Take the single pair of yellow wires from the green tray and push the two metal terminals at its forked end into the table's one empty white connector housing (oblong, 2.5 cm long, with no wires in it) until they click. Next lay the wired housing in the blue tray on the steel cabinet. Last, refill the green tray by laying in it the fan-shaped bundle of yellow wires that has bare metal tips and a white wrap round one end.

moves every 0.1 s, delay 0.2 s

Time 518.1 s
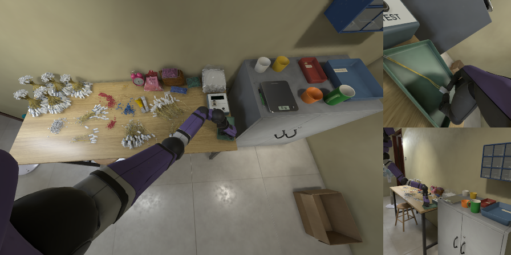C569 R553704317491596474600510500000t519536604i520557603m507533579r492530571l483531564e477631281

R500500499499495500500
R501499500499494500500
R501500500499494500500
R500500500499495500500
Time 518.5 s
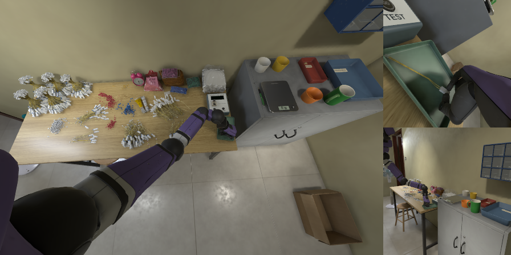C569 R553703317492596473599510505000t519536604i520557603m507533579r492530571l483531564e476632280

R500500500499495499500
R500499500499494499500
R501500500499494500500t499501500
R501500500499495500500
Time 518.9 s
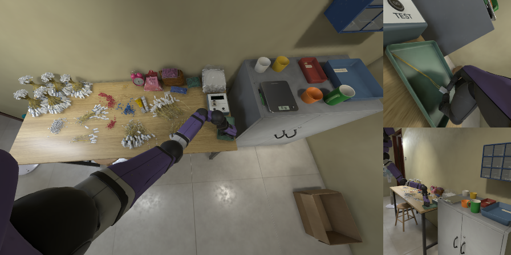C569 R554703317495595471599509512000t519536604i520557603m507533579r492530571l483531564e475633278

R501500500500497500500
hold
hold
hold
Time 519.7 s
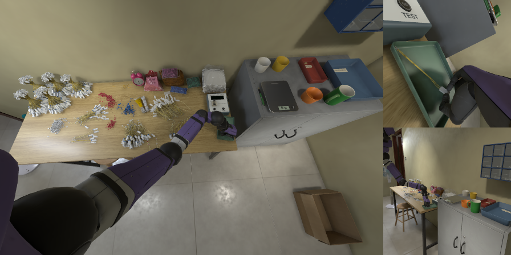C569 R554703317496595469598510518000t518536605i520557603m507533579r492530571l483531564e474634276

R496500500497501501500
R496500500497500501500
R496500500497500501500
R496500499
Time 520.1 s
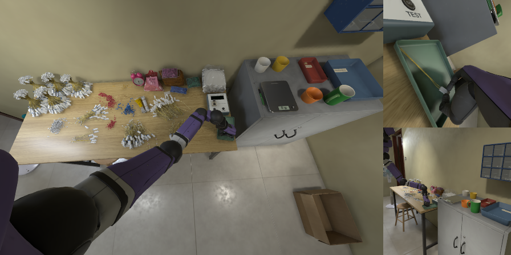C569 R552703317495594466598511517000t518536605i520557603m507533579r492530571l483531564e475633278

R496499500498501500500
R497499500
R499499501499500500500
hold
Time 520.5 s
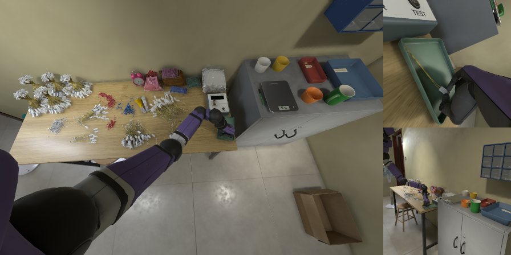C569 R551703316494593463598513516000t518536605i520557603m507533579r492530571l483531564e475633279

hold
hold
R500501500500503502500t500502498
R500501501499506503500
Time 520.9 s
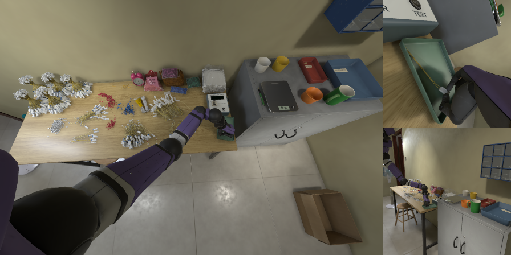C569 R551703317494593463598513517000t518536605i520557603m507533579r492530571l483531564e475632280

R500500502499506503500
R499499502500505501500t500502499i500498500
hold
R499500501500501500500
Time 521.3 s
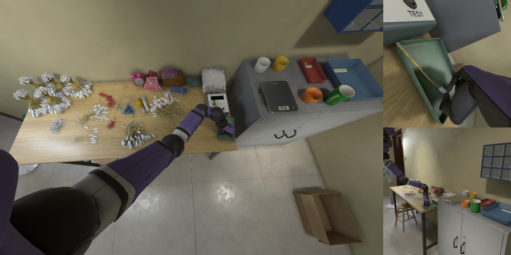C569 R550703317489592463598516510000t518537604i520556602m507533579r492530571l483531564e477629283

hold
hold
R500501500
hold
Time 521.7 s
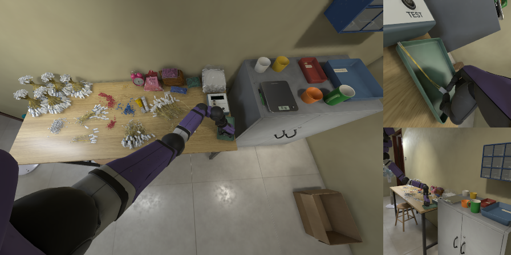C569 R550703317488592463598516509000t518537604i519556603m507533579r492530571l483531564e477629284

hold
hold
R502499498
R503499497
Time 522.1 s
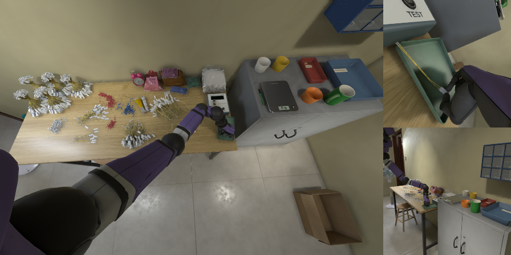C569 R550703317488592463598516509000t518537604i519556603m507533579r492530571l483531564e477629284

R504499497498500500500
R504499498496500499500
R503498500494500498500
R501499500493500498500
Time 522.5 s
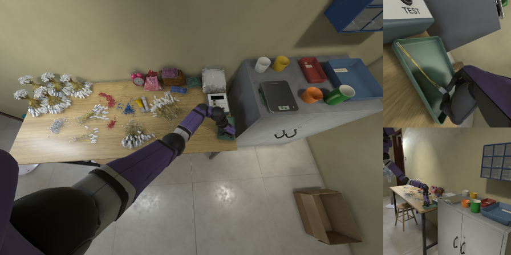C569 R551703316488592461598516508000t518537604i519556603m507533579r492530571l483531564e478628284

R500499501
hold
hold
hold
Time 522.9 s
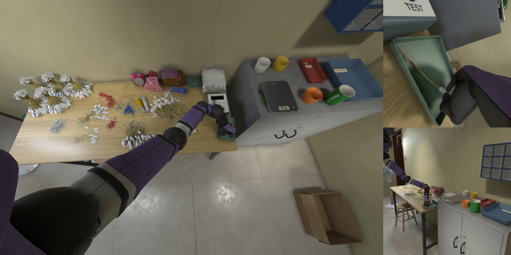C569 R552702316490589455599514507000t518537604i519556603m507533579r492530571l483531564e480624289

hold
Rt500501499i500499499r500500499
Rt499500500i500501500r500500501l500500501
Rt500498500r499500500l499500500
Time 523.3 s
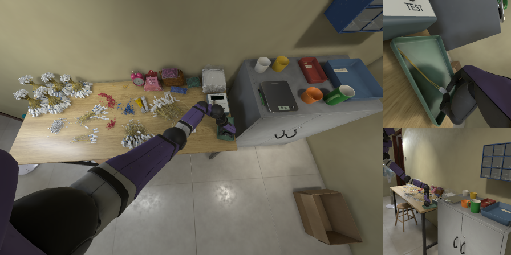C569 R552702316490589455599514507000t518537604i519556603m507533579r492530571l483531564e480624289

Rt500497501i499503501r500500499l501500500
Rt500495500i499504501r500500499l501500500
Ri499507502m500501503r500501503l500501502
Ri499505501l500500504
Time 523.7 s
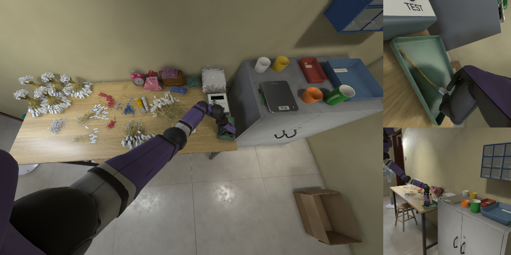C569 R552702316490589455599514507000t517535605i519558604m507533579r492530571l482531564e480624289

Rm500502505l500500504
Rr499501503l500501504
Rm500501503
R500499500m500501503r500500502
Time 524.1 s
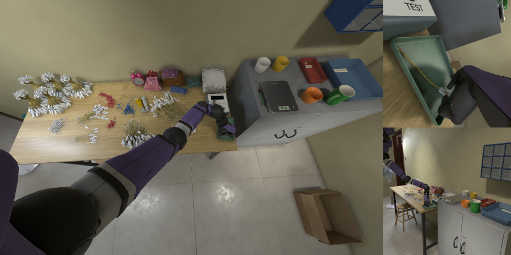C569 R552702316490589455599514507003t517532604i518564605m507535583r492531575l482531567e480624289

R500497500r500500501l501501502
R500493500r500500501
R499489500
R499486500
R500484500
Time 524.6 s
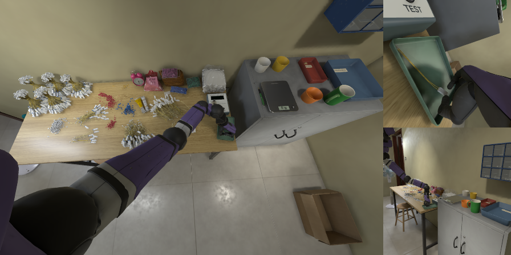C569 R552701316490589455599514507004t517531604i518564605m507536586r491532578l482532570e479624289

R500487500
R500493500
hold
hold
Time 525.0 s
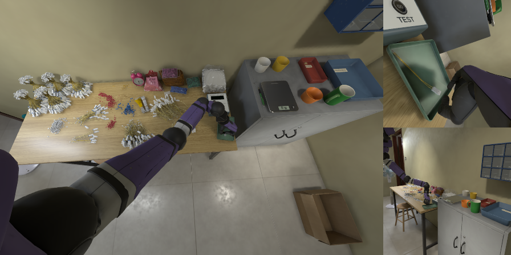C569 R552695316490589455599514507004t517531604i518564605m507536586r491532578l482532570e479624289

hold
R500498500503493501500
R500497501506486501500
R499497499508482501500
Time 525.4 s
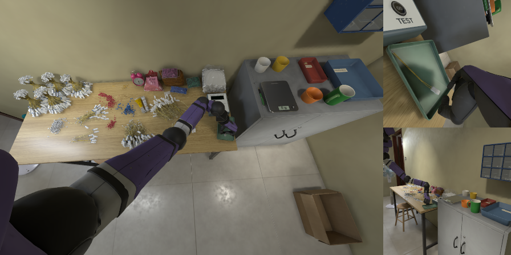C569 R551695316490589455599515508004t517531604i518564605m507536586r491532578l482532570e479624289

R498496500508482501500
R499495501508482501500
R499496500508482501500
R499496500508482501500
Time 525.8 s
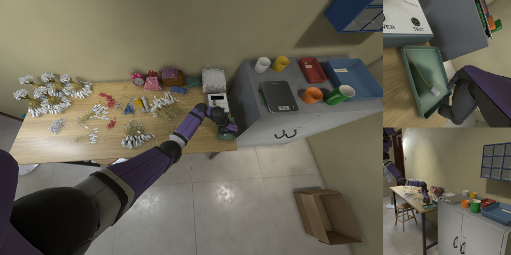C569 R551693317499593463593514533004t517531604i518564605m507536586r491532578l482532570e474634278

R500496500509482501500
R500496500509483501500
R499496499508483501500
R499496500508484500500
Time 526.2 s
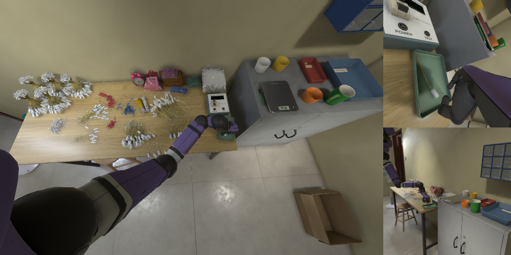C569 R552692318505597474582511556004t517531604i518564605m507536586r491532578l482532570e469641264

R500497500508485501500
R500498500507486501500
R500498500507486501500
R499498500507486501500
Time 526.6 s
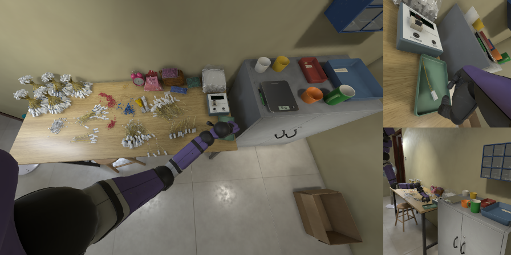C569 R552690318508599485568505574004t517531604i518564605m507536586r491532578l482532570e466645253

R499499499505491502500
R500500500503496502500
hold
hold
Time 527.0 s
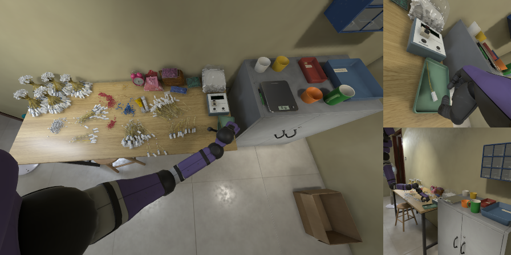C569 R551689318509599494555500583004t517531604i518564605m507536586r491532578l482532570e468645249

hold
Rt500499501i499502502
Rt501493507i498510510
Rt502479515i497524515
Rt501469515i497531511
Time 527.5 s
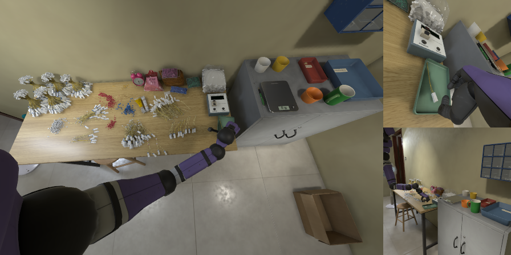C569 R551689319508600495555500583004t517531605i518565605m507536586r491532578l482532570e469645249

Rt497468509i500525503
Rt498479503i501515498
Rt499489500
Rt498496500
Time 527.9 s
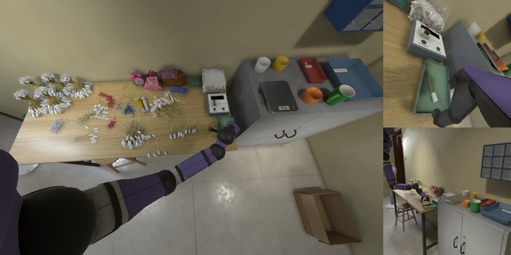C569 R551689319508600495555500583051t518501622i514597620m507536586r491532578l482532570e469645249

Rt498499500
R500501500500497500500t499509500i500492502
R500502500500490501500t500512500i500489503
R501503500501485502500t500511499
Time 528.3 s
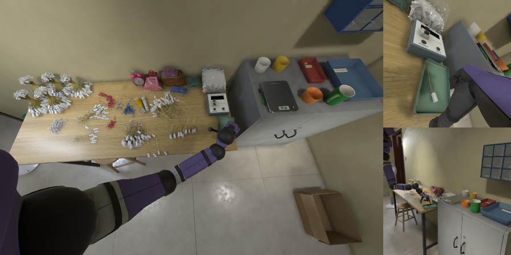C569 R551689319508600495555500583065t515490622i515603619m507536586r491532578l482532570e469645249

R502503500501484503500t500511500i500493502
R501503500501484503500t500511500i500492501
R500503500500483503500t500510500i500490501
R501503500501483503500t500507500i500490501
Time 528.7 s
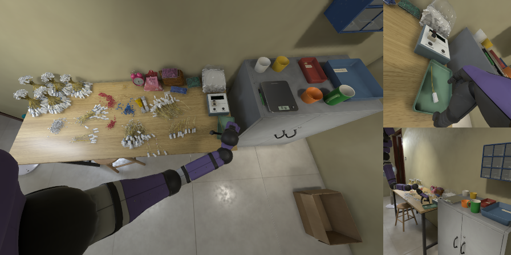C569 R551690319507600497541500591045t515504622i515592622m507536586r491532578l482532570e476643249

R501503500501483504500t500505500i500491500
R501503500501483504500t500504500
R501502501500483503500t500505500
R500503501500483503500t500500499i500494500r500500499
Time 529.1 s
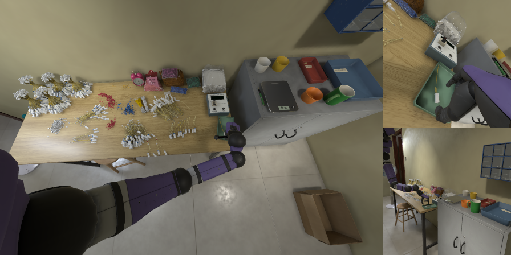C569 R551692319504600499518500598028t515514622i516579623m507536586r491532578l482532570e487638250

R500504501500483502500t501513497i502480497m500499497r500499496l501500498
R501505500500482501500t500501500i500501500m499500500r500500499l500500501
R500506500500481500500i499507501
R500504500500485500500m500501502r500500501
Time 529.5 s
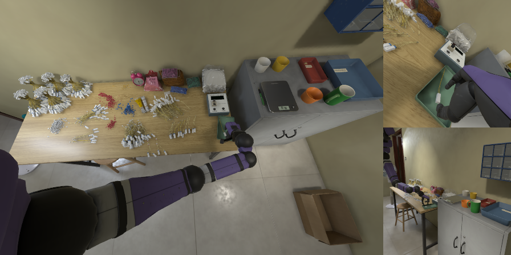C569 R551693320500600500495500600017t515520621i516568622m507536586r491532578l482532570e498631253

hold
R500500499500498500500
hold
R500500500
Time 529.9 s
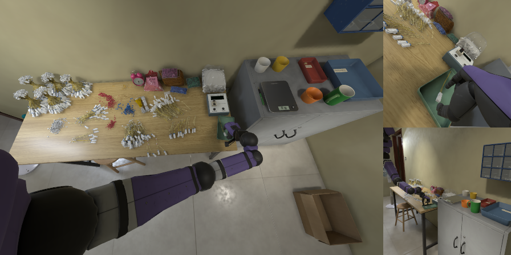C569 R551695320500600500475500597022t515519622i515575623m506536587r491532578l482532571e506625255

hold
hold
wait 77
R499505504495501499500
R498509508491501498500
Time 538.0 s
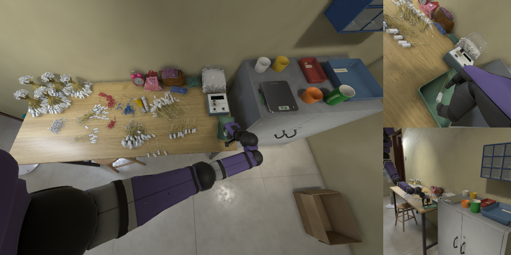C569 R551695319500600500475500597022t515519622i515575623m506536587r491532578l482532571e506625255

R497509509493501498500
R499506504
R501506499
R500505500500500500500
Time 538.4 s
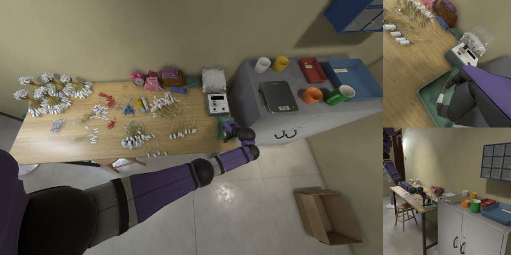C569 R551697322502600492476508597022t515519622i515575623m506536587r491532578l482532571e504625258

hold
hold
hold
hold
hold
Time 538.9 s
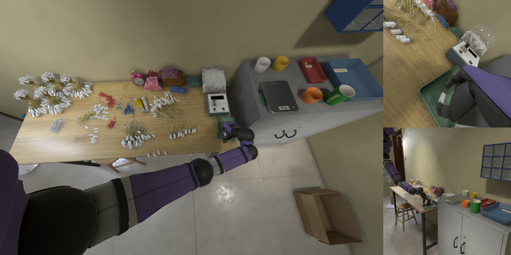C569 R550699321502600492476509597022t515519622i515575623m506536587r491532578l482532571e504625258

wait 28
R500501500
R500502500
R500503500
R500503500
R500502500
R500503500
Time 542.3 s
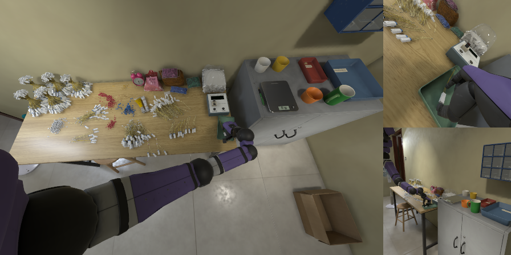C569 R550700321502600492476508597022t515519622i515575623m506536587r491532578l482532571e504625258

Ri500501499
Ri500501499
Ri499502499
hold
Ri499502499
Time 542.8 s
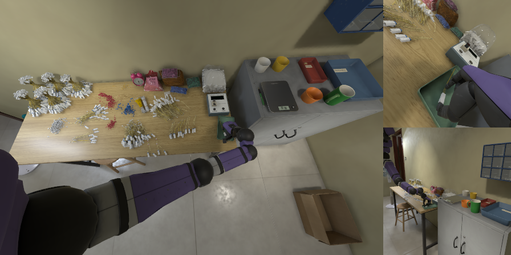C569 R551700322502600493476508597022t515519622i516574623m506536587r491532578l482532571e504625258

Rt500503499i500500501
R500502500t501510498i501492500m500499498r500499497l501500498
R499503501t501516497i501486499m500498496r500499496l502499496
R499503501t502521494i502478495m500498496r500499496
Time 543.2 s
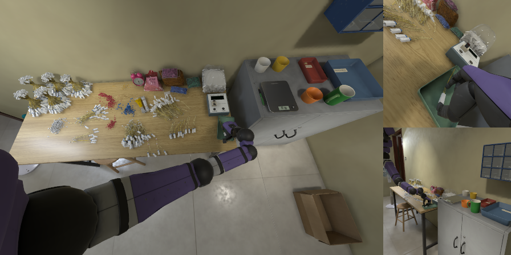C569 R551700322502600493476508597020t515521621i515574623m506536587r491532578l482532571e504625258

R498503501t502519494i502483496m500498496r500499496l502499496
Rt499495502i499508501m500501503r500501503l500501502
Rt499498501i499506501r500501503l499502504
R499502500t500503500i499500500m500501500r500500499l500501502
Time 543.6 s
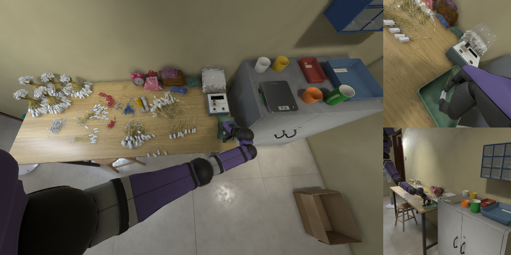C569 R551700322502600492476508597005t516529620i516563622m507534582r492530574l483531566e504625258

Rt500503499i500501500m500498496r500499496l501500497
hold
Rt500502500i500503501m500499496r500499496l501500497
Rt500500501i499503501l501500499
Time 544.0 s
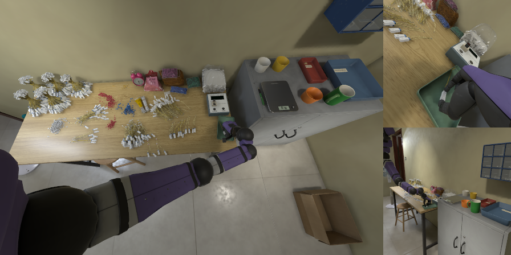C569 R550700322502600492476508597008t515527621i516565622m507534583r492531575l483532566e504625259

R499501500i499504501m500501500r500500499l500500501
R499500500i499504500
Ri500501500m500500501l500500501
Rt500500499m500499500l500500499
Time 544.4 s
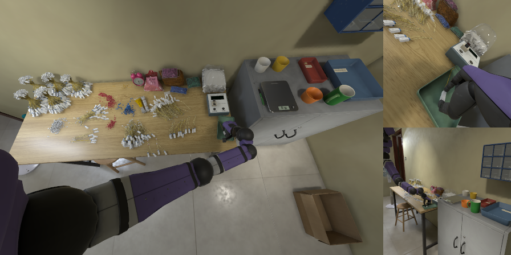C569 R550700322502600492476508597009t515526622i516565623m507534580r492530573l483531565e504625259

Rt500498499i500501500
Rt500496499i500503500
Rt500495500i500505500
Rt500492501i500512501m500501503r500500502l500501502
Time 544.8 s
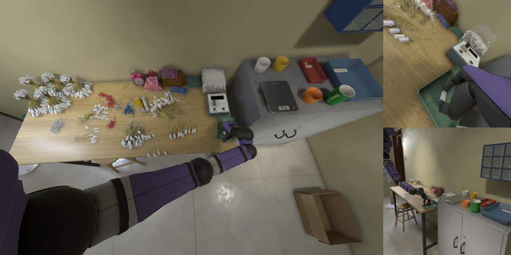C569 R550700322502600492476508597010t515525621i516566622m507534581r492530573l482531564e504625259

Ri500514501r500501503
Ri499515500m500501503l500501502
Ri499512499m500501503r499501503l500500505
Rm500501503
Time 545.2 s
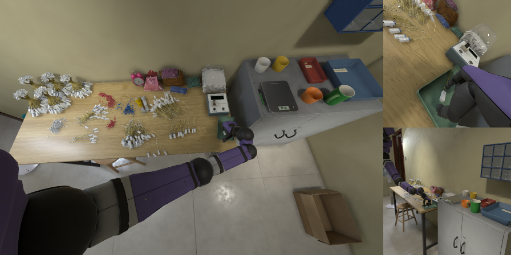C569 R550700322502600492476508597023t515517622i516575623m507534583r492531575l482532566e504625259

Rm499501502
Ri500503499
Ri500502499
Ri500501499
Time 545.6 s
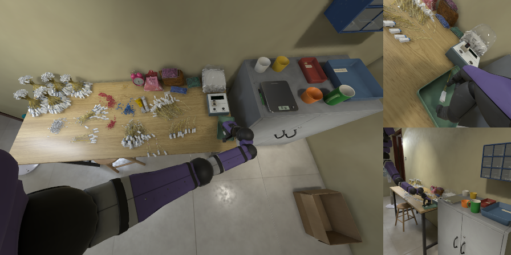C569 R550700322502600492476508597028t515516622i515583623m506536586r491532578l482532570e504625259

Ri500500499
Ri500499500
R500499500i499498501
R500497499i499497501
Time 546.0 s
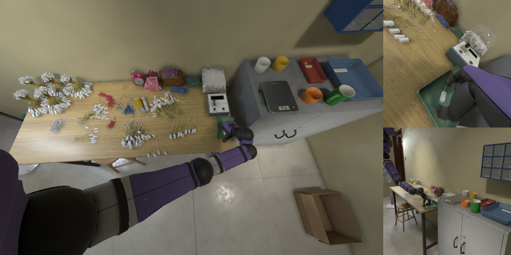C569 R550700322502600492476508597028t515516622i515583622m506536587r491532578l482532570e504625259

Ri500496501
hold
hold
hold
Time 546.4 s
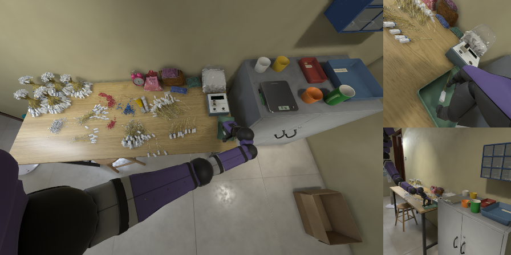C569 R550699322502600492476509597027t515516622i515580623m506536587r491532578l482532570e504625258

Ri500499500
hold
hold
hold
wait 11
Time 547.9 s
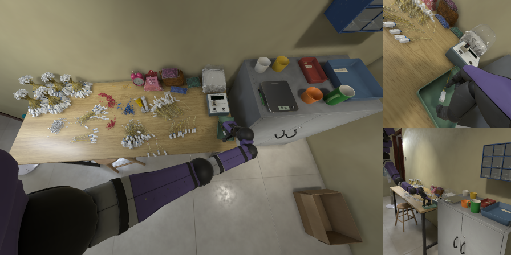C569 R550699322502600492476509597026t515517622i515578623m506536587r491532578l482532570e504625259

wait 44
R499499503499499500500i500504500
R498499505499498500500t500503500i500501500
R499499505499498500500
Rt500503500i500494500
Rt501507498m501500499r500499499l501500500
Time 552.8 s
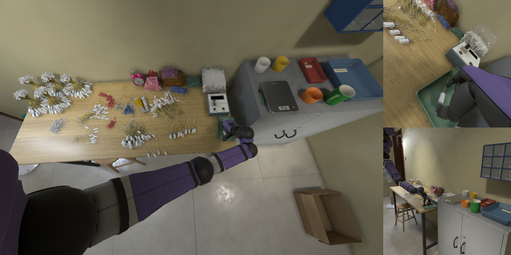C569 R550699323503600491475509596025t515518622i515580623m506536587r491532578l482532570e504624259

Rt500501500i500503500m500501500r501500500l500501501
Ri500499500
Rm500500501
hold
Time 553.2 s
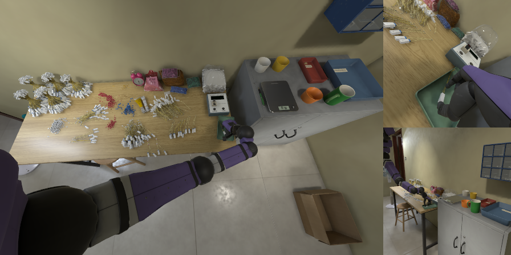C569 R550699324502600490474510596021t515522622i515578623m506536586r492531578l482532570e505624260

Rr499500500
R500501499
R500502498
R499503497
R499503498
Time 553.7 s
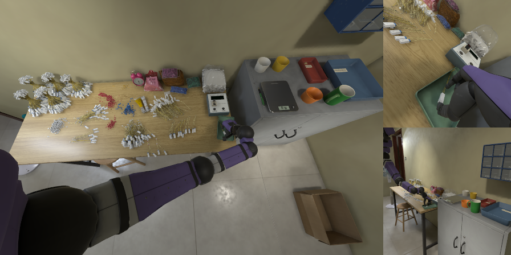C569 R550699324503600490474510596020t515520622i515575623m506536587r491532578l481533571e505624260

R500503499l501500500
R500504499
hold
R499504498
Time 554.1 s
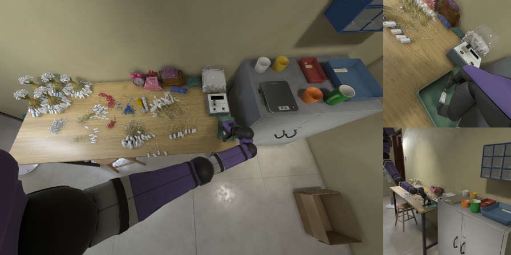C569 R550700323503600491474510596020t515520622i515575623m506536587r491532578l481533571e504624259

Ri499500500
Ri499500499
Ri499500499
Rt500502500i499497499
